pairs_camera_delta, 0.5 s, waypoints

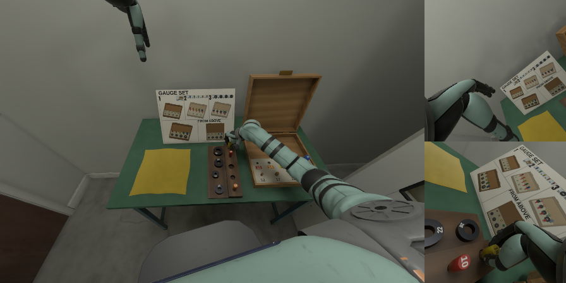R 94 15 770, 0 65 76, -60 -61 52, 14, tips 13 24 104, 17 50 105, 3 51 105. L -161 -218 334, 0 65 76, 24 74 -63, 81, tips 13 10 103, 18 -89 104, 3 -90 105. Base. Head -14 49. Camera 658, 0 -65 -76

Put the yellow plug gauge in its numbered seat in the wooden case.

R: position x=+12 y=-30 z=-42 grip=-14 thumb thumb_x=+2 thumb_y=+20 thumb_z=-8 index index_x=-1 index_y=-13 index_z=-5 middle middle_x=+1 middle_y=-7 middle_z=-3 | L: position x=+0 y=+0 z=+0 | base forward=+0 left=+0 turn_left=+0.0
